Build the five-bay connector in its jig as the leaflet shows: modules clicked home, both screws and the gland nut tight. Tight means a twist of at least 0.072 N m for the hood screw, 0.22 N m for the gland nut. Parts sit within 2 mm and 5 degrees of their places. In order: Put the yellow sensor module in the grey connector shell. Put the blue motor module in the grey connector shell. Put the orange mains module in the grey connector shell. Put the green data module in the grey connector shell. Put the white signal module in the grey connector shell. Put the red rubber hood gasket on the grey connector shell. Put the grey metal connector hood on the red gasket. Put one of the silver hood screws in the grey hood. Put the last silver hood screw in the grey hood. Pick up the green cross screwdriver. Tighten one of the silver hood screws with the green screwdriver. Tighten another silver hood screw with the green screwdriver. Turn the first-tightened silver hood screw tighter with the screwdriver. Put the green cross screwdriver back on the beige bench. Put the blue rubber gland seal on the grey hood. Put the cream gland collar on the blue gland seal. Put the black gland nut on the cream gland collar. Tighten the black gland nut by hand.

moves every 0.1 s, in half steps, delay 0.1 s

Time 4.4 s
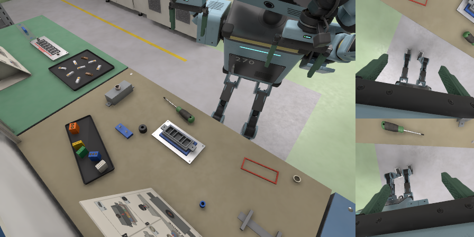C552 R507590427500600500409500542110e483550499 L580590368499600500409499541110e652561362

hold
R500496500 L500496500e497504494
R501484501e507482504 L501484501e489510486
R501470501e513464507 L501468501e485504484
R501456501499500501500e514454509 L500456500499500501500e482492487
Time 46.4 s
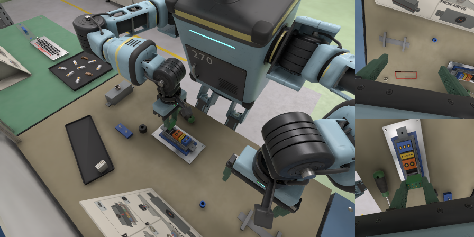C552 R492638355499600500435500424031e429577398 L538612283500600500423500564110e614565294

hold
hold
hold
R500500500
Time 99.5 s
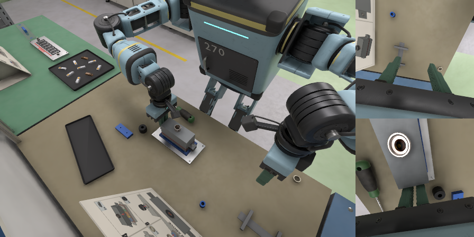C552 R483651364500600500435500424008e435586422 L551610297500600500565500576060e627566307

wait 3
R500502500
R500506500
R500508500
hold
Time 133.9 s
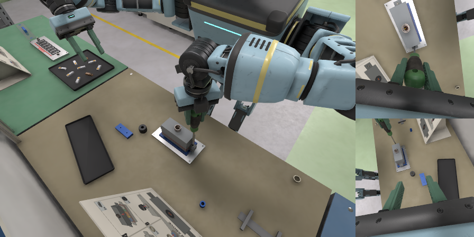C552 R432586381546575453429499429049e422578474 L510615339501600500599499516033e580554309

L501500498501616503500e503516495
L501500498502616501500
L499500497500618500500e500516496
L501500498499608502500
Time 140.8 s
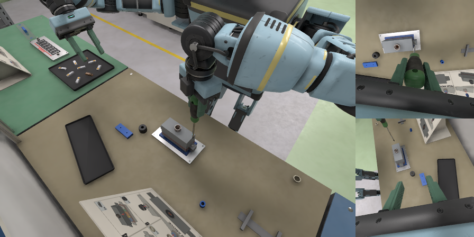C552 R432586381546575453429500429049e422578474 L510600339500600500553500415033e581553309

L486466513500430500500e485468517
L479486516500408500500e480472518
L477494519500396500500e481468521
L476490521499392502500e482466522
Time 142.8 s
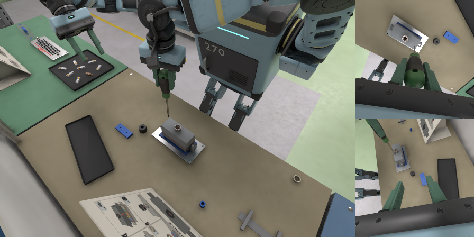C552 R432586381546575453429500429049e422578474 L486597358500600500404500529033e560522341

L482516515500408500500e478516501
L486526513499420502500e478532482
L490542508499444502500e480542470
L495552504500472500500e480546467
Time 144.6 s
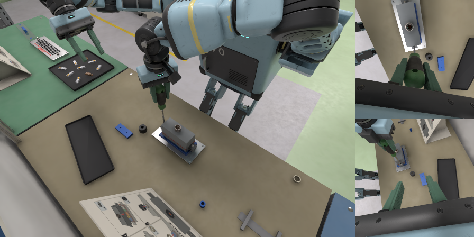C552 R432586381546575453429500429049e422578474 L482614362500600500409500458033e551533337

L500500500
hold
hold
hold
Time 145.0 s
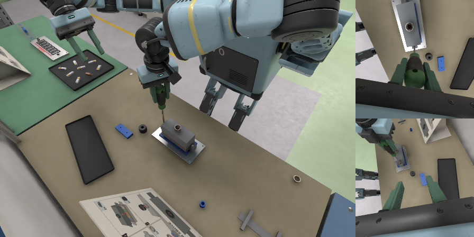C552 R432586380546575453429500429049e422578474 L482614362500600500409500458033e551533337

hold
hold
L498502499500548500500
L498504499500596500500e496528479
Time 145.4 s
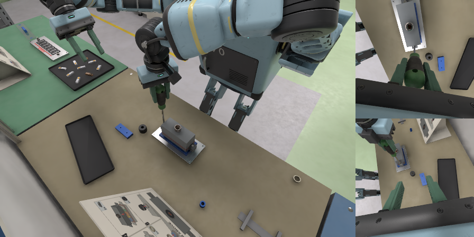C552 R432586381546575453429500429049e422578474 L482614362500600500409500458033e551533337

L497504498500614500500
L497504498500618500500e496532479
L497504498502618501500
L496504500502618501500e496530484
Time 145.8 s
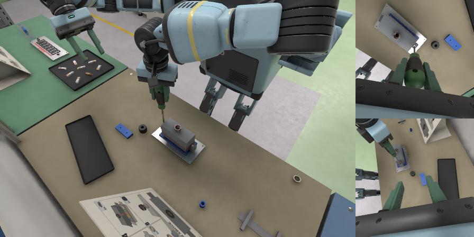C552 R432586381546575453429500429049e422578474 L482614362500600500406500535033e550539332

L497504501500618500500
L497504501501618503500
L497502501501616503500e499526486
L497502501502616501500
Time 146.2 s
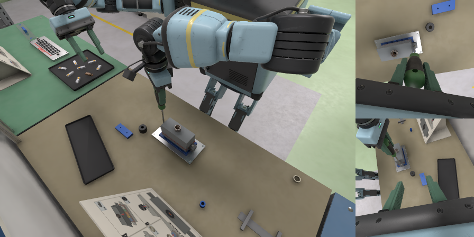C552 R432586381546575453429500429049e422578474 L482615362500600500468500595033e550546328

L499502502502616501500e499522490
L499502502501616503500
L499502502501618503500
L499502502502618501500e502524489
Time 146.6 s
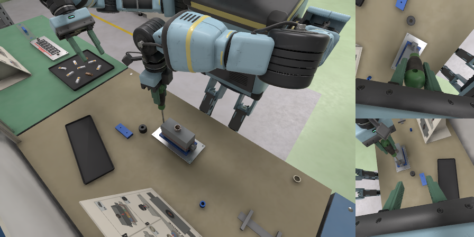C552 R432586381546575453429500429049e422578474 L482615362501600500552500585033e549551326

L500502500503616502500
L502502501503616502500e503518490
L502500501502616501500
L502502501502618501500e499518495
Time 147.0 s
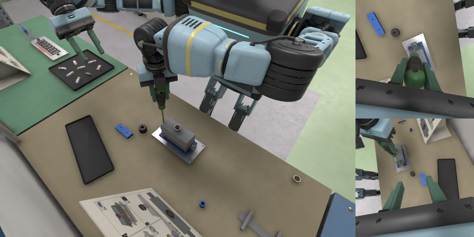C552 R432586380546575453429500429049e422578474 L482615362501600500599499514033e549556325

L500502500502618501500
L500502500502616501500e501516494
L501500498503616499500
L501500498503606499500e500514496
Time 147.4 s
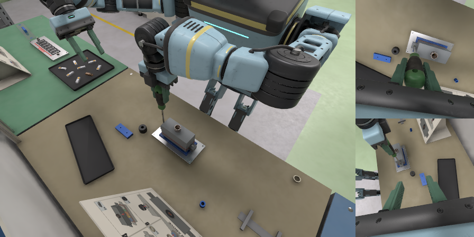C552 R432586381546575453429500429049e422578474 L483615363500600499574499432033e549560324

L500496500502558501500
L500490500500500500500
L499490502500444500500
L499496502500404500500e502482504
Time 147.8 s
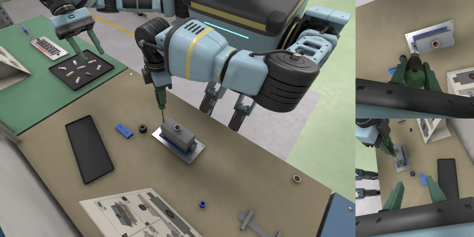C552 R432586380546575453429500429049e422578474 L483614362500600500538500408033e549561323

L499500502500388500500
L499500502500386500500
L499502502500386500500e500486504
L497498501498386499500
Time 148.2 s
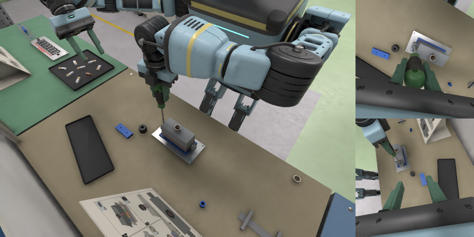C552 R432586381546575453429500429049e422578474 L482614363500600500592500461033e549558324

L497498501498386499500e502474508
L498500499500386500500
L498498499500386500500
L498500499500384500500e502476508
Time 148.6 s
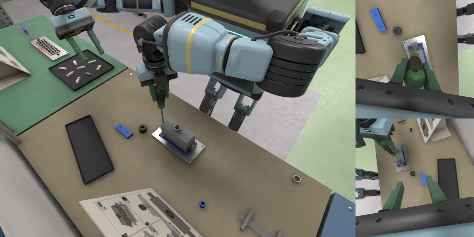C552 R432586381546575453429500429049e422578474 L482613363500600500590500545033e549554325

L498500499500384500500
L500498500498386499500
L501500498498386499500e501478510
L499500497500386500500
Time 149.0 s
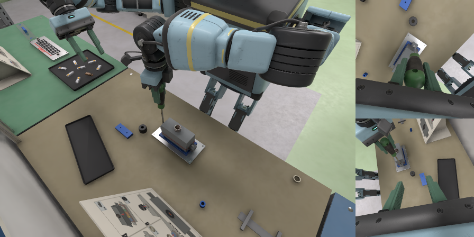C552 R432586381546575453429500429049e422578474 L482613362500600500524500597033e550549327

L498500499500386500500e503470515
L501502498500386500500
L501498498497386501500
L503496499498386499500e506466517
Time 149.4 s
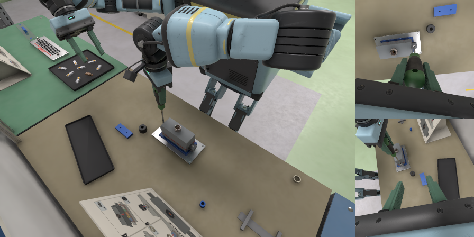C552 R432586380547575453429500429049e422579474 L481614362500600500442500581033e550544330

L503500499500386500500
L501498498499386502500
L503502502500386500500e502468524
L502500501500392500500
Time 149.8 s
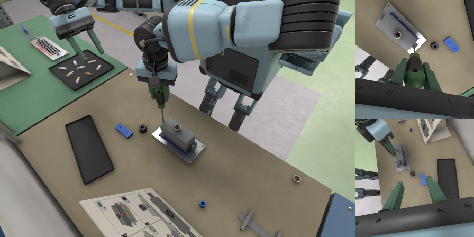C552 R432586381546575453429500429049e422578474 L482613361500600500400500509033e551537333

L500504500500434500500
L500510500500476500500
hold
hold
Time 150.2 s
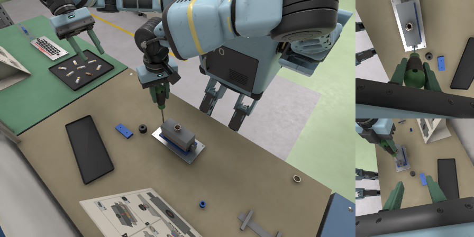C552 R432586381546575453429500429049e422578474 L482614362500600500409500458033e550533337

hold
L500502500500550500500
L498502499500598500500e496528479
L497502498502616501500
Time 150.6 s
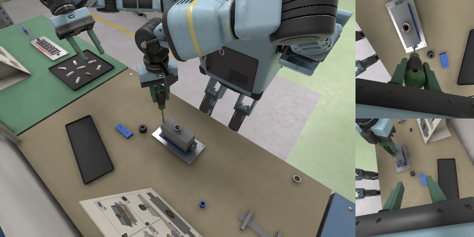C552 R432586381546575453429500429049e422578474 L482615362500600499402500482033e550535336

L497502498502618501500e497532477
L496502500502618501500
L497502501500618500500e497532482
L497502501502618501500
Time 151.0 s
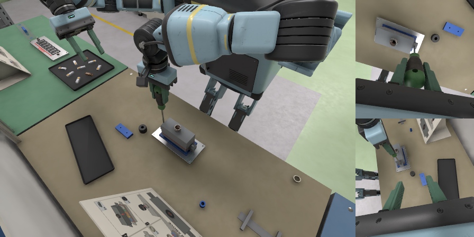C552 R432586381546575453429499429049e422578474 L482615362500600500423500564033e550541331

L497502501502618501500e496528486
L497502501501618503500
L497502501501618503500e498524487
L497502501502618501500
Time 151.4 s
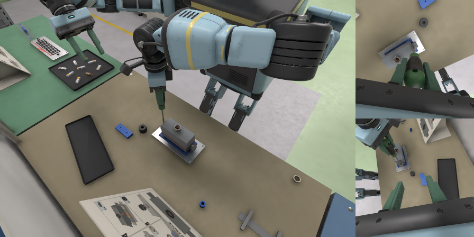C552 R432586381546575453429500429049e422578474 L482615362501600500500500600033e549548328

L497502501502618501500e500526488
L499502502502618504500
L500502500502618504500e501518491
L500502500502618504500
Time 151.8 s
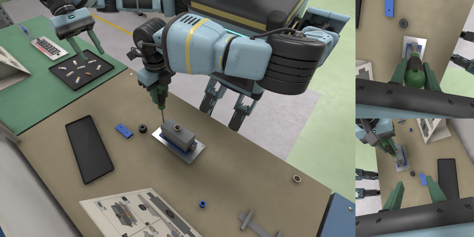C552 R432586381546575453429500429049e422578474 L482615362501600500578499563033e549553326

L499502502502616501500
L499502502502616501500e499518495
L500502500502616501500
L503502499503618502500
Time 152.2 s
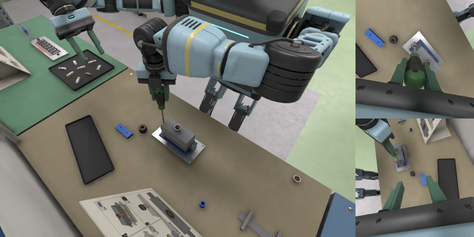C552 R432586381546575453429500429049e422578474 L482615363501600500598499481033e548557325

L501502498503618502500e502518492
L501502498502616501500
L501500498502606501500
L500496500502558501500
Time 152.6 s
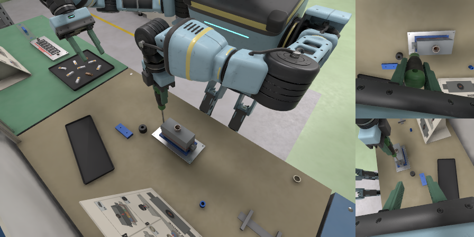C552 R432586381546575453429499429049e422578474 L483615362500600500548499412033e549561323

L500490500500500500500e501488503
L499490502500444500500e502480504
L499496502500404500500e500484504
L499500502500388500500
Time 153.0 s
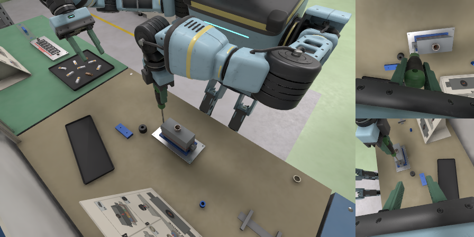C552 R432586381546575453429499429049e422578474 L482614362500600500559500419033e549560323

L497500501500386500500e501480505
L497500501498386499500
L497498501498386499500
L499500502500386500500e502484504
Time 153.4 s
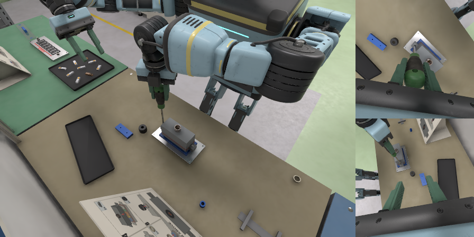C552 R432586381546575453429499429049e422578474 L482614363500600500600500492033e549556325

L498500499500386500500
L498500499500384500500e499478509
L498498499500384500500
L498498499498386499500e502476508
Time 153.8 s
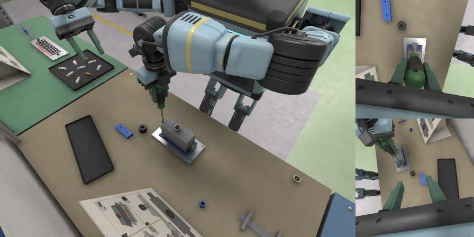C552 R432586380546575453429499429049e422578474 L481614362500600500570500571033e549553326

L498502499498386499500
L498500499500386500500e503474511
L501498498500386500500
L501498498500386500500
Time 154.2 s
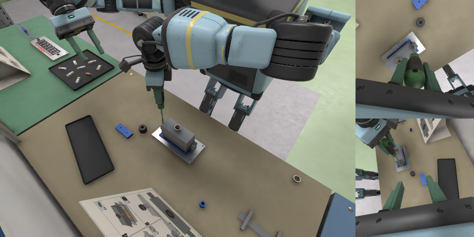C552 R432585381546575453429499429049e422578474 L481613362500600500492500600033e549548328

L501502498500386500500e505474512
L501500498498386499500
L503498499498386499500e504470516
L503498499499386502500
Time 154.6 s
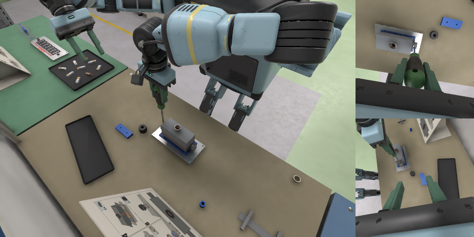C552 R432586381546575453429500429049e422578474 L481614362500600500419500559033e550542331

L503500499499386502500e503466523
L503500499500386500500
L502498501498392499500e500468528
L502506501500432500500
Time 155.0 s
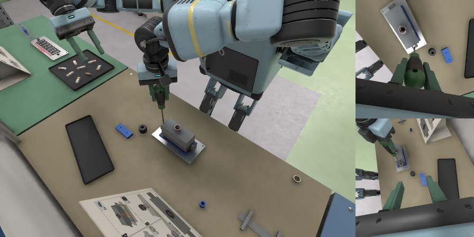C552 R432586381546575453429500429049e422578474 L482614361500600500403500477033e551535335

L500510500500476500500
hold
hold
hold
